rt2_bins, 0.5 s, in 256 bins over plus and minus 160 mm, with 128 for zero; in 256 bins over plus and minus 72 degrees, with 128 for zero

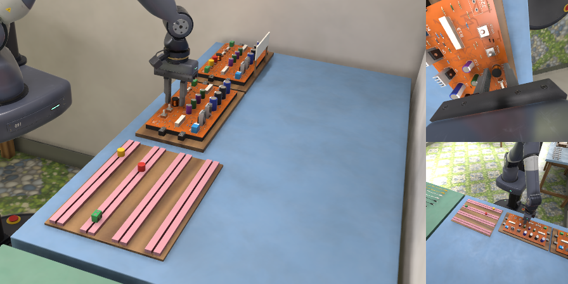R 379 338 37, -1 0 -100, -98 -20 1, 32. Base. Camera 1107 -740 696, -41 75 -52, 85 52 6

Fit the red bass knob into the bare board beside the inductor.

0 131 120 153 128 128 128 182 128 128 128
